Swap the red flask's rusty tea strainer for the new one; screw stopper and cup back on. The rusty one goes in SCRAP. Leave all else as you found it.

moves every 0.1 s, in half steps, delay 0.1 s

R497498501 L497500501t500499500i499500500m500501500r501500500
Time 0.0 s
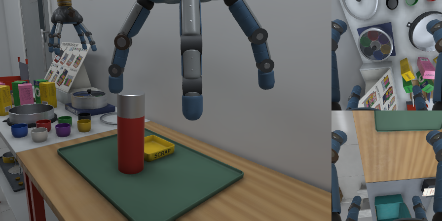C516 R511515345508599508599492493195t500390679i609500679m500609679r391500679e448469255 L395514549508600505478507403195t500610679i610500679m500390679r390500679e439460457

L506498494501506496500t500494500i494500500m500506500r506500500e503482482
L523496480502514492500t500488500i488500500m500512500r512500500e502456467
L541494463504526489500t500489500i488500500m500512500r512500500e503452444
L559492447507536485500t500491500i489500500m500511500r511500500e502470427
L569490440510540482500t500494500i489500500m500511500r511500500e499482416
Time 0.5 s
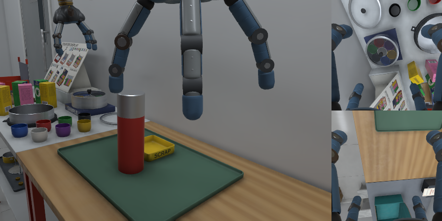C516 R511515345508599508599492493195t500390679i609500679m500609679r391500679e448469255 L402513543516599506465511407176t500598679i597500679m500403679r403500679e439453450

L574490439510540480500t500495500i489500500m500511500r511500500
L572492439512540481500t500495500i496500500m500504500r504500500
L571490441514540481500t500493500i496500500m500504500r504500500
L571492441514540481500t500499500i499500500m500501500r501500500e487498414
L571492441516538482500t500496501i485500500m500515500r515500500e483502415
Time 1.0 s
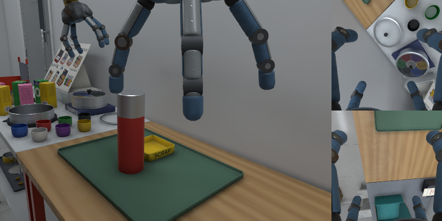C516 R511515344508599508599492493195t500390679i609500679m500609679r391500679e448469255 L424511526535593508436530430156t500588679i587500679m500413679r413500679e438450427

L569492440519538481500t500501500i498500500m500502500r502500500e480510418
L570492438521538481500t500498500i498500500m500502500r502500500e475518419
L572492439521536481500t500497499i506500500m500494500r494500500e472520416
L573492441522536482500e469526417
L571492441525536481500e466530422
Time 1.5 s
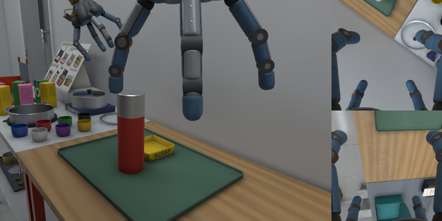C516 R511515344508599508599492493195t500390679i609500679m500609679r391500679e448469255 L445508509553584510423553464149t500586679i583500679m500417679r417500679e431453404

Re503502503 L571492441527534481500e461534423
L571492441527532481500e458542426
L572492439529532482500e454550431
L571494441531530482500e451550434
L570492442531528482500
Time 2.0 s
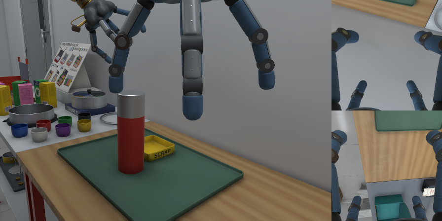C516 R511515344508599508599492493195t500390679i609500679m500609679r391500679e449468255 L466506492569571511428569505150t500584679i585500679m500415679r415500679e421463383

L558492449526524483500e456566455
L541496463521518488500e465568472
L524498482511510493500
L508498496504504495500
L497498501501500498500
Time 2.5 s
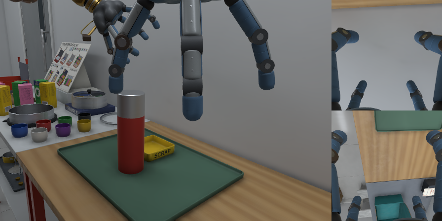C516 R511515344508599508599492493195t500390679i609500679m500609679r391500679e449469255 L480504481578562511438573530150t500584679i585500679m500415679r415500679e410477373

hold
hold
hold
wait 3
L494498505
hold
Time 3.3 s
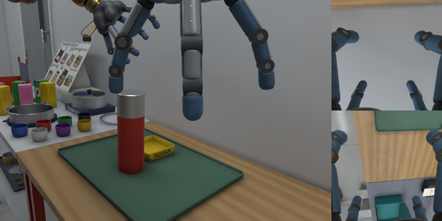C516 R511515345508599508599492493195t500390679i609500679m500609679r391500679e449469255 L479504481578562511438573530150t500584679i585500679m500415679r415500679e410478372

hold
hold
Le497522503
Le494556513
Le492578520
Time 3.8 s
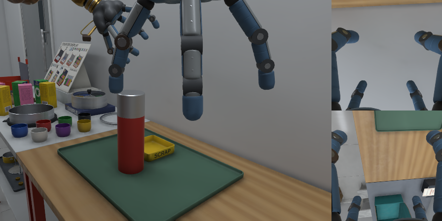C516 R511515344508599508599492493195t500390679i609500679m500609679r391500679e449469255 L479504481578562511438573530150t500584679i585500679m500415679r415500679e410480373

L497500503e490580524
Le490576526
Le489576530
Le487576534
Le486572538
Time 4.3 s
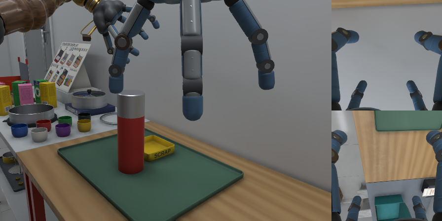C516 R511515345508599508599492493195t500390679i609500679m500609679r391500679e449469255 L479504481578562511438572530150t500584679i585500679m500415679r415500679e408500379

Le486570539
Le485566541
Le484564543
Le486560546
Le485558548
